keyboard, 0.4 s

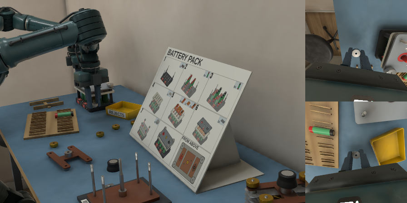R -229 427 1394, 0 100 -1, 81 0 58, 22. L -333 424 1706, -1 100 0, 27 0 -96, 23. Base. Camera 485, -2 29 96, 100 5 0

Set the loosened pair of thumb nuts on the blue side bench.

R> f35 e27 x22 L> f36 e27 x23
